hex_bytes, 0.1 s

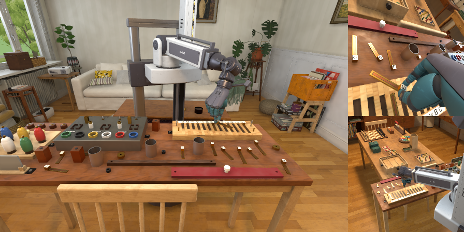R 200 336 668, 10 99 10, -70 14 -70, 0, tips 16 43 121, 16 65 122, 7 33 71, -8 29 64, -17 31 56. Base. Camera 426, 1 44 90, 100 -2 0

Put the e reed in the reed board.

7B173681B7F587CA16FFE800800800800800800800800800800800800800800800800800800
